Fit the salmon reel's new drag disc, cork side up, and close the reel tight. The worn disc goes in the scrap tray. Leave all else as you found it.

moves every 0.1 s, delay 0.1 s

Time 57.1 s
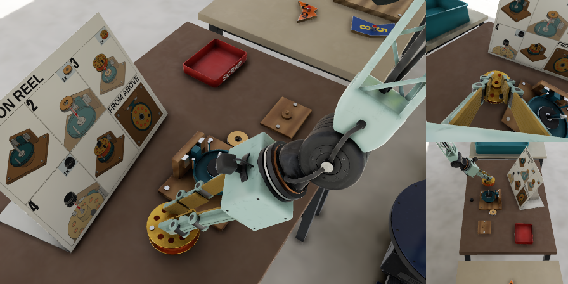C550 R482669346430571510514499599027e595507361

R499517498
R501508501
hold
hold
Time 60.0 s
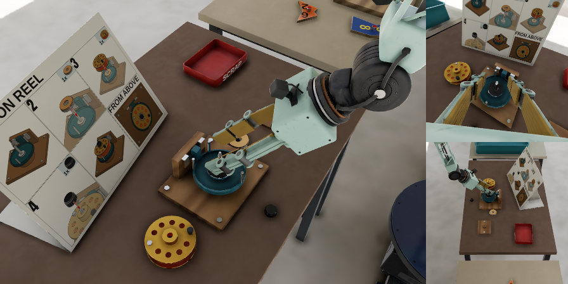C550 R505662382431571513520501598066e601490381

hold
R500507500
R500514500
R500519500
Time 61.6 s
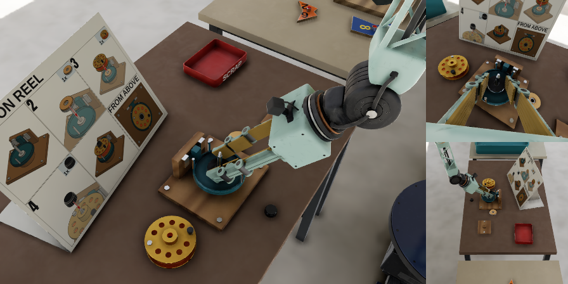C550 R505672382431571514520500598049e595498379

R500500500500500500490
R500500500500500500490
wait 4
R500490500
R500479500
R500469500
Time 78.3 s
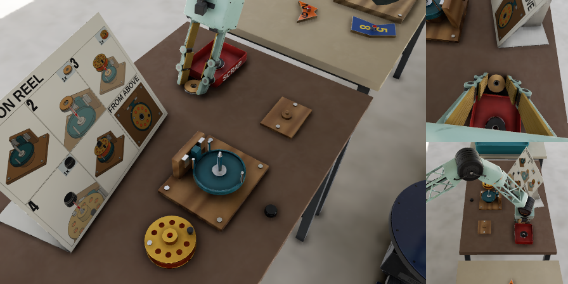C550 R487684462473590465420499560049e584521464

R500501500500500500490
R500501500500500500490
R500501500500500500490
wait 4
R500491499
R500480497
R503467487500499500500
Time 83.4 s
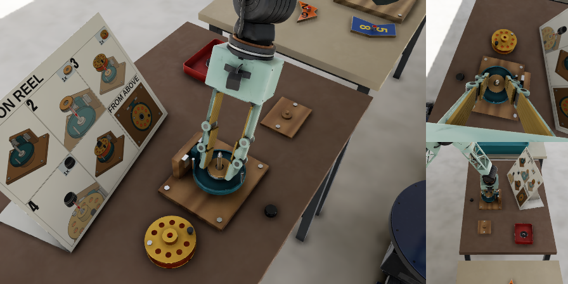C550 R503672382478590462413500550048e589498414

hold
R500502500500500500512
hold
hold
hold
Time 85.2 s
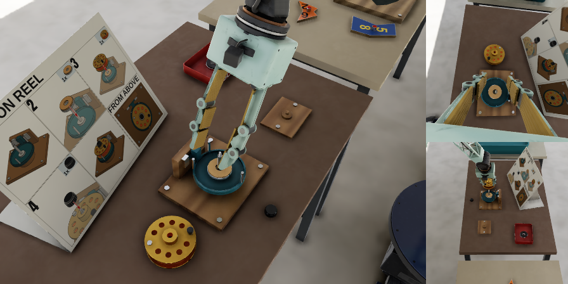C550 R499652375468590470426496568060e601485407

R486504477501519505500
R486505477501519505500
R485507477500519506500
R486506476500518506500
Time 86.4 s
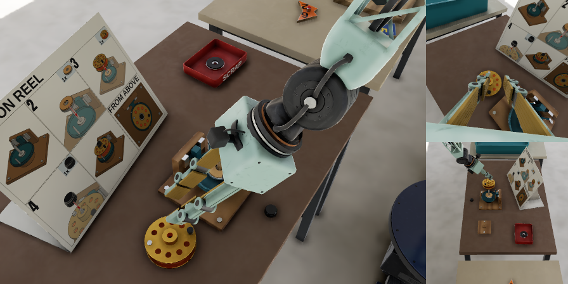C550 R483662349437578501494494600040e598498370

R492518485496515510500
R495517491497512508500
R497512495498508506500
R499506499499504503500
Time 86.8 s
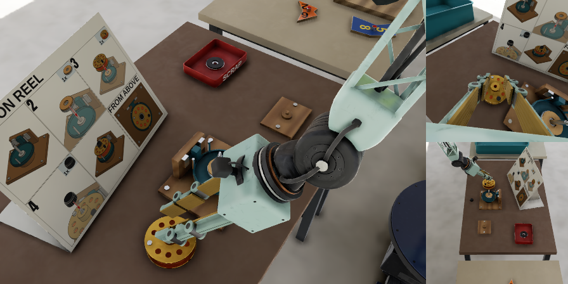C550 R481668344431572508511499599040e595505362

hold
hold
hold
R500501500
hold
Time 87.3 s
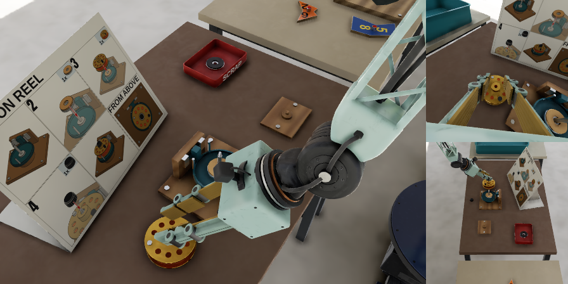C550 R481669344430570509513500599040e595507360

hold
R499501501
hold
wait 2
R500508500
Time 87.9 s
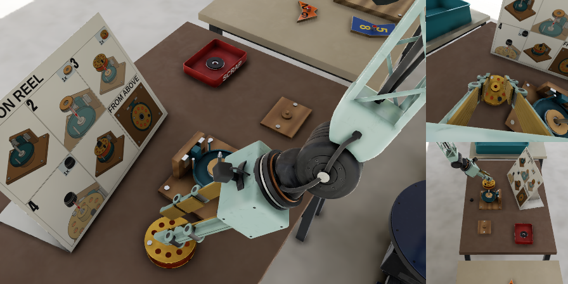C550 R481669344430570509513500599040e594508360

R499516500500501500500
R499520500
R500516499
R501510499
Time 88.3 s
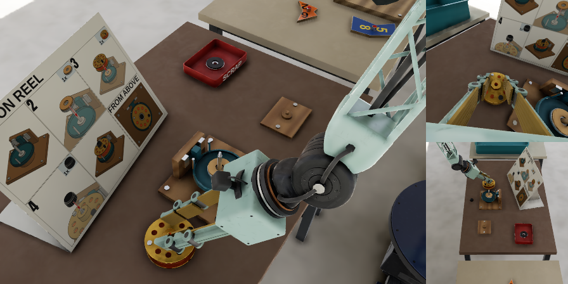C550 R480676344430570510514500599040e592512359

hold
hold
R500499501500500500460
hold
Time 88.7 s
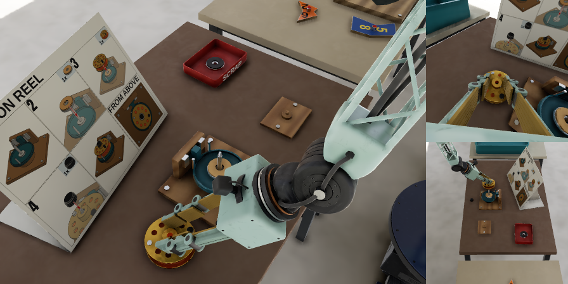C550 R481677344430570510514500599040e591514358

hold
hold
hold
hold
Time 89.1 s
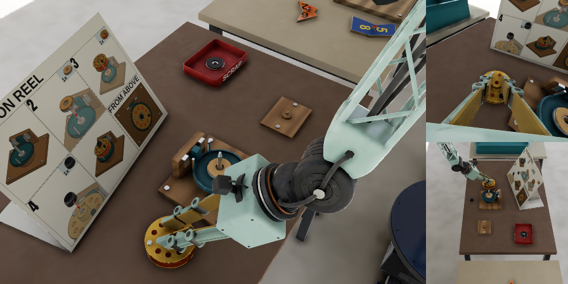C550 R481677344430570510514500599027e591514358

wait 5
R500499500
hold
hold
R500490500
R502479502
R507466510
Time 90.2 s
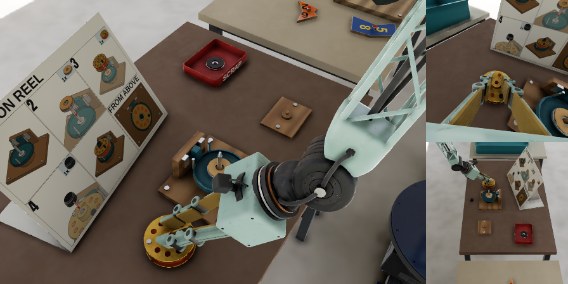C550 R481675344429570510514500599027e592513359

R512460519
R518459528
R522461533
R523466537
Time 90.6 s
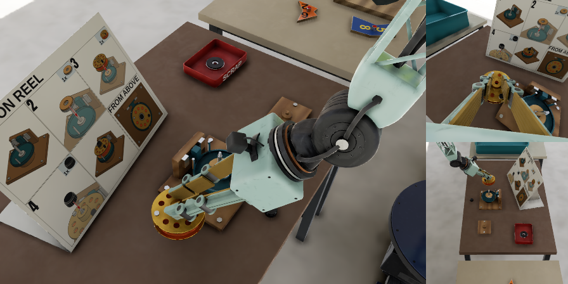C550 R486659353429570509513500599027e599499365

R525470539
R526474541
R527478542
R526486541501500499500
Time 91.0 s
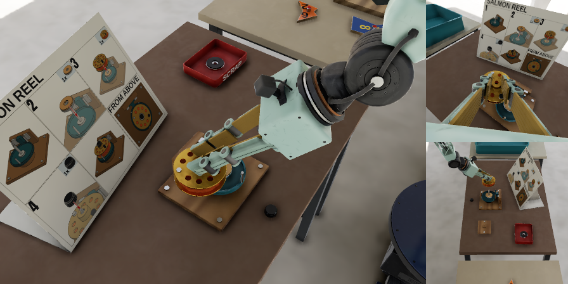C550 R497646369429570509513501599027e608484377

R523496537
R515508525
R507514513
R502511505
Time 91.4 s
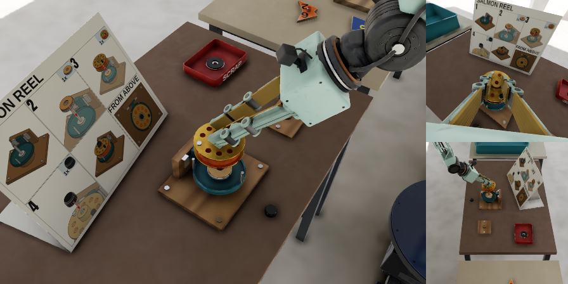C550 R505646382429570508512501599027e611478386

hold
hold
hold
hold
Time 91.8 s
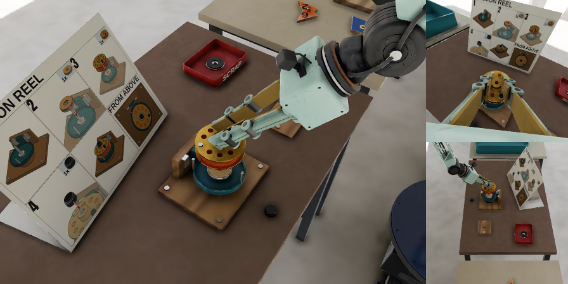C550 R505648382430570509513500599027e610480386

hold
R501504500
R501508499
R500510499
R500509500
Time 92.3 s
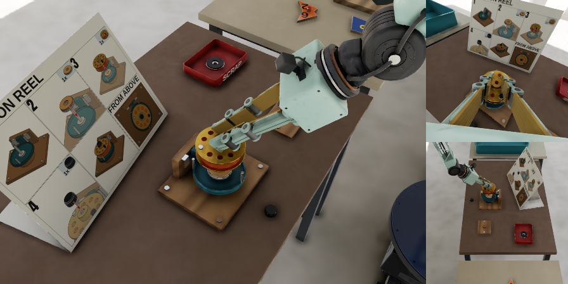C550 R505650382430571509513500599027e609481386

R500508501
R500507500
R500505500
hold
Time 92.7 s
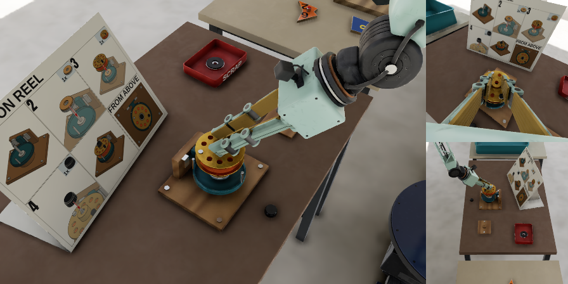C550 R505653382430570509513500599027e606483385

hold
hold
R500506500
R500512500
R500517500
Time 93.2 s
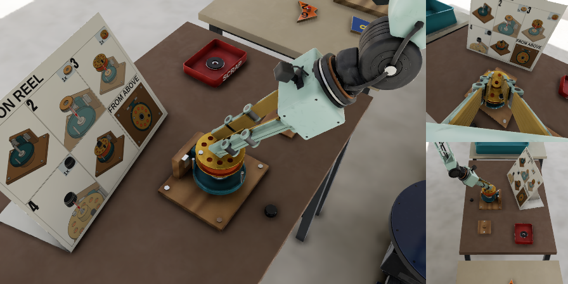C550 R505654382430571509513500599027e605484385

R501516500
R501513500
R500510500
R500504500
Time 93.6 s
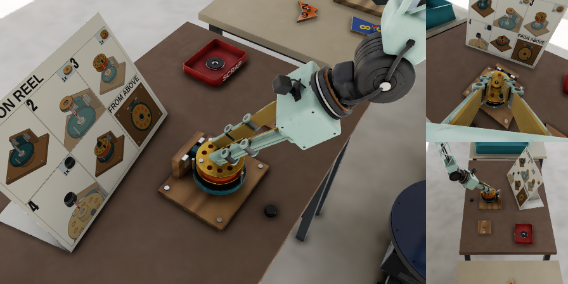C550 R505661382430570509513500599027e601489384

R500501500
hold
hold
R500501500500500500514
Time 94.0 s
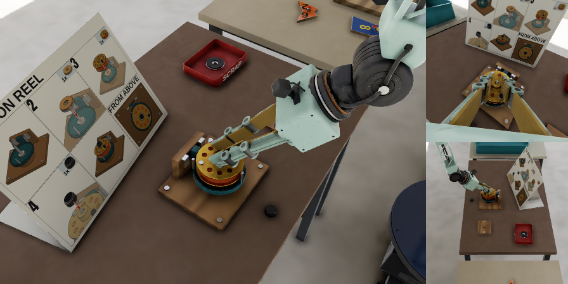C550 R505662382430570509513500599027e600490383

hold
hold
hold
R500494500
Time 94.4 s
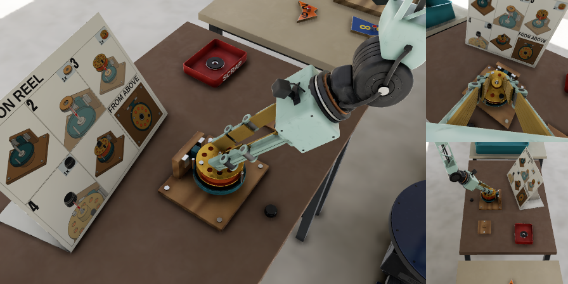C550 R505662382430570509513500599041e600490383

R500484500
R504476498499501497500
R510476494498502491500
R515482490498502487500
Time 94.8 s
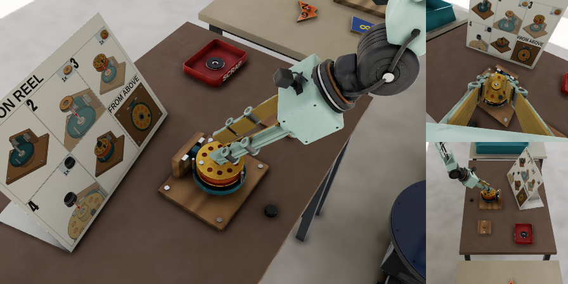C550 R506656382432572509514500599041e604486384

R518492486498502487500
R518500485497502488504
R516503487497501490500
R514504489498501491500
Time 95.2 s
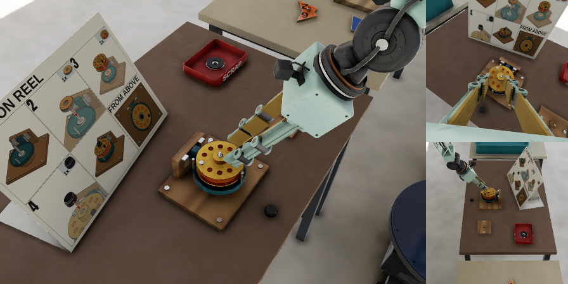C550 R513652376445583509517501599041e612478384

R513506491498501491500
R511507491498501492500
R510506494498501493500
R510506494499501494500
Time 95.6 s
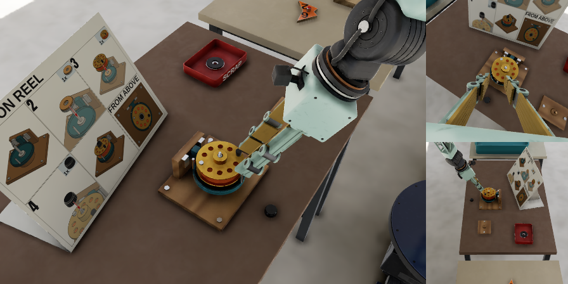C550 R518654373454589508519501598045e613477383

R509507494499501494500
R509508494499500494500
R509508494498500493500
R509509494498501493500
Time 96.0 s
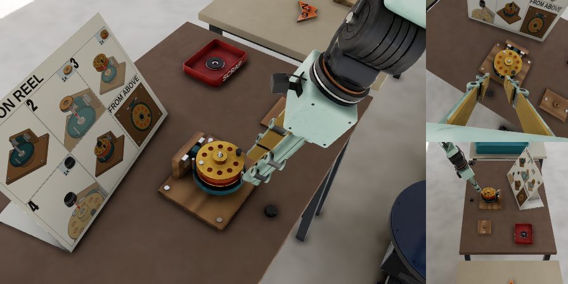C550 R522657370462592507520501598045e613478382

R510510493498501493500
R510512493498501492500
R511514494498501491500
R511518493498502489500
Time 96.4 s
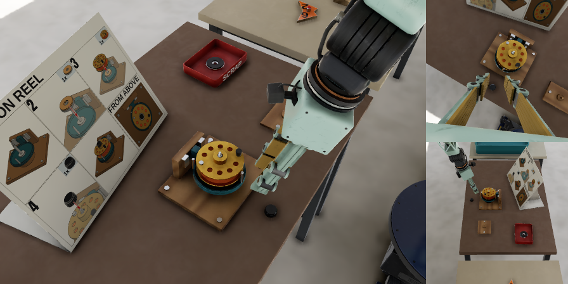C550 R526661367471596505521501598045e611480381

R512523492497502487500
R511528492496502485500
R509530494496502485500
R505526496496502487500
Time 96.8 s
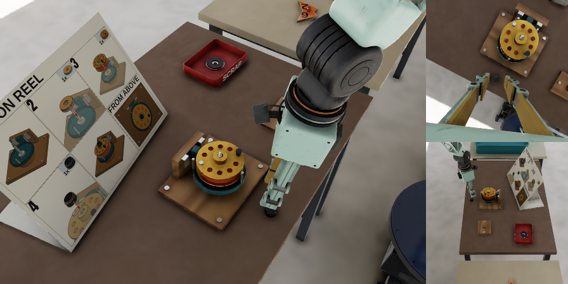C550 R530671364489599503525500597045e604487380

R503517498497501491500
R501508499
hold
hold
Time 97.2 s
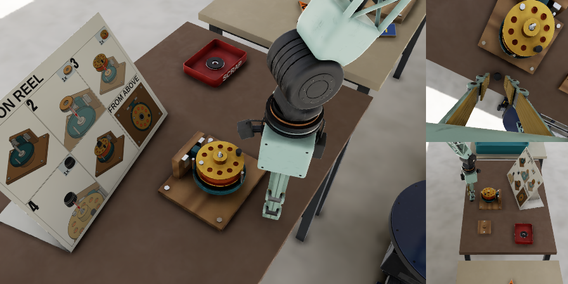C550 R531677363500600500526500597045e596496381

R500500501
hold
hold
R500507501
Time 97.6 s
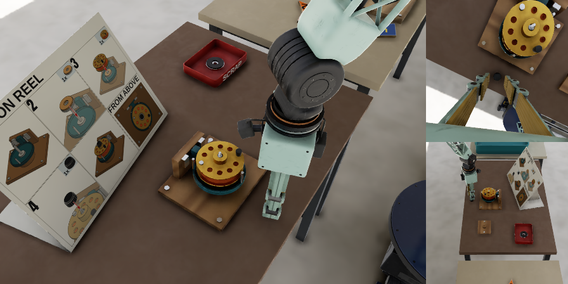C550 R531677363500600500526500597045e596495381

R500514501
R500519500
R500517500
R500511500
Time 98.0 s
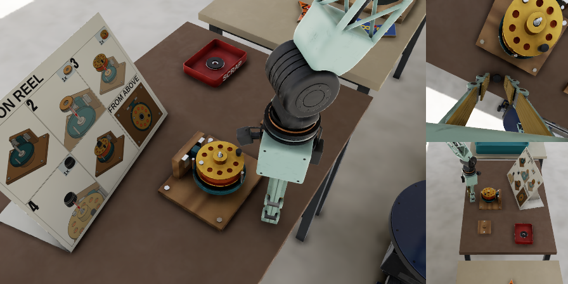C550 R531683363500600500526500597045e594499381

hold
hold
R500499500500500500460
R500500500500500500460
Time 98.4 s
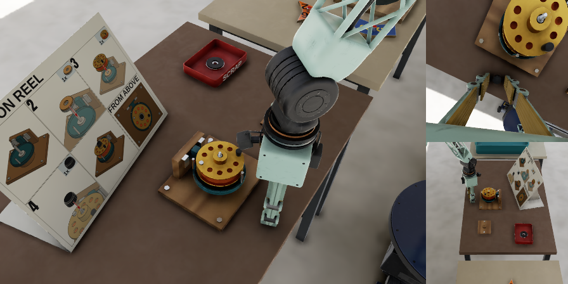C550 R531685363500600500526500597045e593501380

R500500500500500500460
R500500500500500500469
R500500500
hold
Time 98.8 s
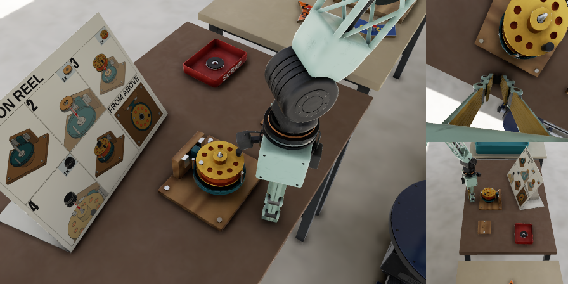C550 R531685363500600500526500597024e593501380

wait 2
R500489500
R499476501500499500500
R496461503500496500500
R491454506500494500500
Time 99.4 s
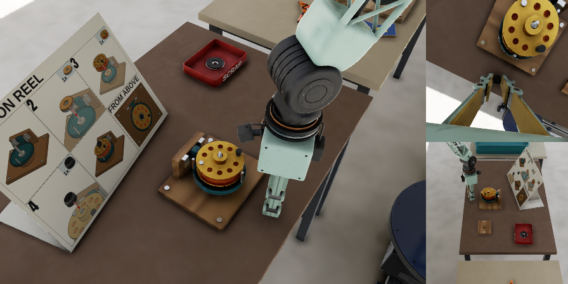C550 R530676364499600500523500597024e597494382

R484450511500493499500
R476452517500493499500
R467462522500493498500
R461472526500493499500
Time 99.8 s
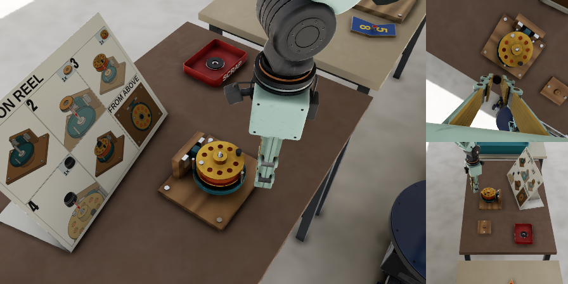C550 R523658369499600499515501599024e602487387

R457485529501493500500
R458496529501493501500
R468507522501495501500
R481514513501497501500
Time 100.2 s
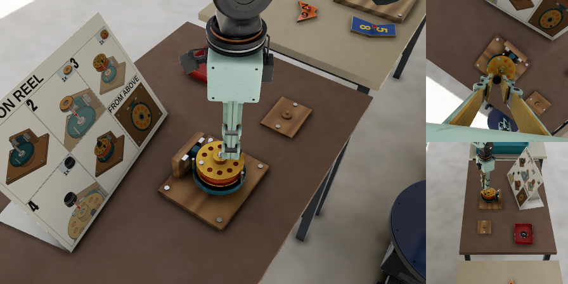C550 R507652380502600499505500600024e597491394

R492511505
R498505501501499502500
hold
R500500500500500501500
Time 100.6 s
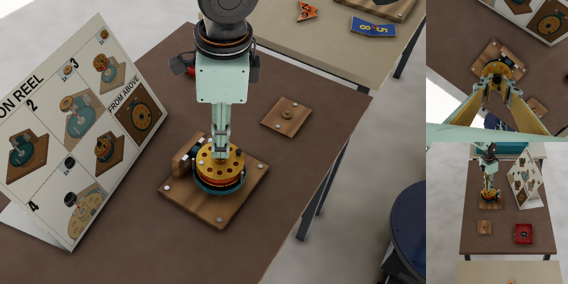C550 R504656382500600500503500600024e593496396

hold
hold
R499503499
R500506499
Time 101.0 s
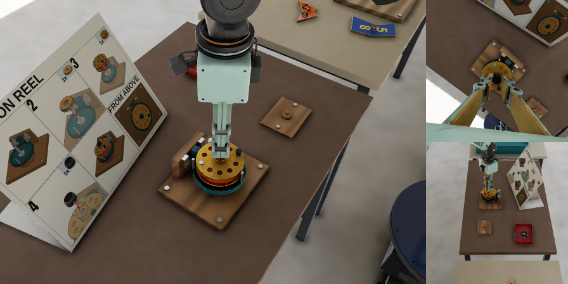C550 R504656383500600500503500600024e593495396

R500507500
R500506500
hold
hold
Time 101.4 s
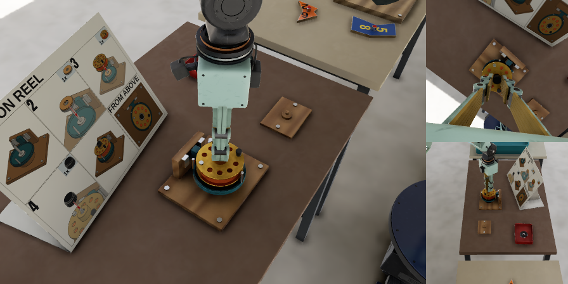C550 R504658382500600500503500600024e592496396

R500502500500517500500
R500502500500534500500
R500502500500541500500
R500502500500541500500
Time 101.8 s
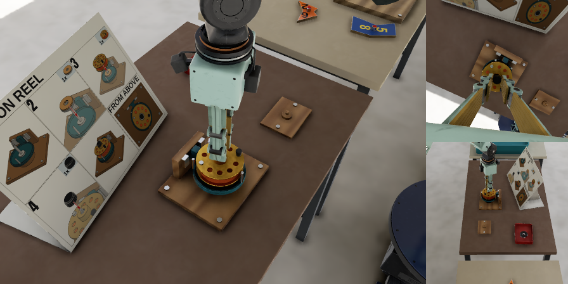C550 R504658382500600500533500594024e592497396

R500502500500542500500
R500502500500542500500
R500502500500542500500
R500502500499542500500
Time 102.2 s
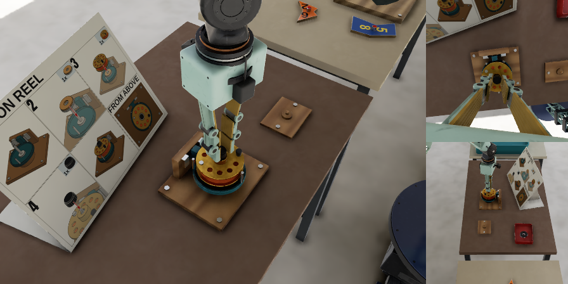C550 R504658382500600500581500559024e592497396

R500502500500542500500
R500502500500542500500
R500502500500542500500
R500502500499542500500
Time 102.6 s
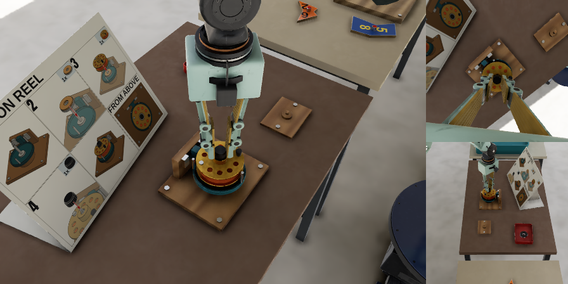C550 R503658382500600500600500495024e592497396

R500502500500542500500
R500502500500542500500
R500502500500542500500
R500502500499542500500
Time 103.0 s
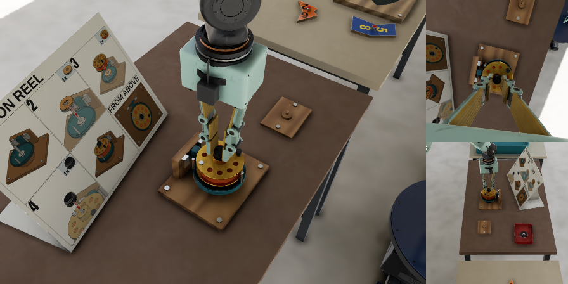C550 R503658382500600500583500445024e592497396

R500502500500542500500
R500502500500542500500
R500502500500542500500
R500502500499542500500
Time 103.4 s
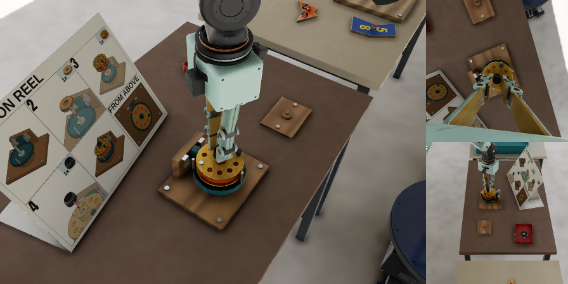C550 R503658382500600500537500407024e592497396

R500501500500542500500
R500501500500541500500
R500501500500541500500
R500501500499542500500
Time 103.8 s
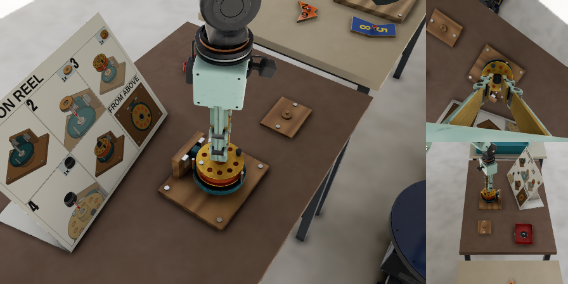C550 R503658382500600500478500403024e592497395

R500501500500542500500
R500501500500542500500
R500501500500542500500
R500501500499542500500
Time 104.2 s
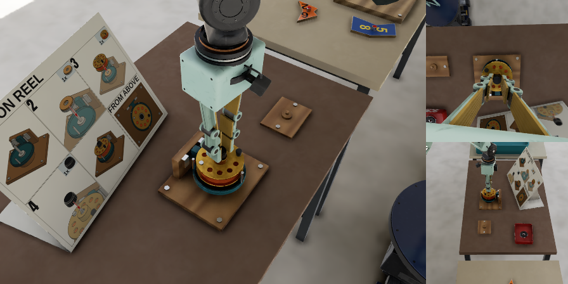C550 R503658382500600500425500433024e592497395

R500501500499541500500
R500501500500541500500
R500501500500541500500
R500501500500542500500
